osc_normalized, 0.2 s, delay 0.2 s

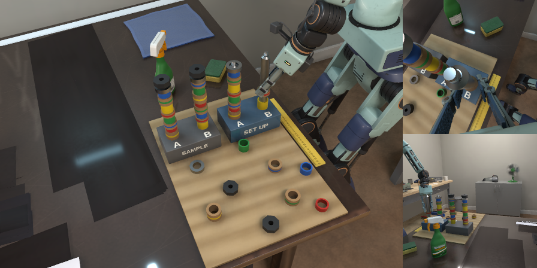R 428 107 152, 34 -33 -88, -70 -71 0, 37. Camera 767 851 834, -12 -67 -74, -96 26 -8

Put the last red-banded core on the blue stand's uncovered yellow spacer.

[0.000, -0.003, -0.023, 0.000, 0.000, 0.000, 0.50]
